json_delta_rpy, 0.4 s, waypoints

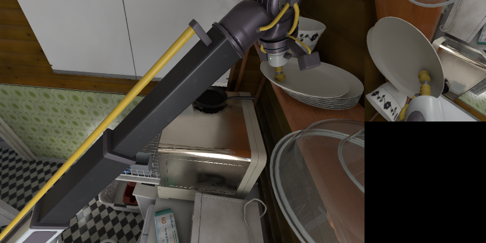R 897 -238 1777, 43 -12 -90, -90 7 -44, 40. Camera 482 -441 2006, 40 60 -69, 84 -54 2

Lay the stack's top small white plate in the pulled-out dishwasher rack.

{"arm": {"position": {"x": 0.7, "y": 0.3, "z": 14.2}, "rotation": {"roll": 0.1, "pitch": 0.1, "yaw": 0.5}}}
